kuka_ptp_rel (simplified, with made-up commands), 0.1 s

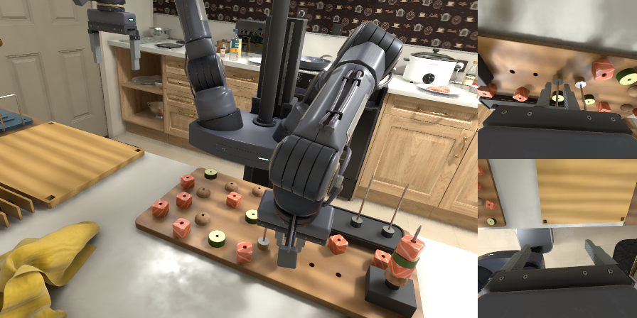R joints -18 -7 -22 103 -23 83 -2, 331 -339 262, 0 0 -100, 0 -100 0, 110. L joints 1 61 4 52 -21 93 10, 553 211 46, -41 0 -91, 0 -100 0, 24. Torso joints 521. Base. Camera 976 228 421, -85 -26 -46, -34 94 9

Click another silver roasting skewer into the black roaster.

L: PTP_REL {A1 0.01, A2 0.02, A3 -0.02, A4 0.03, A5 0.01, A6 -0.05, A7 0.00}
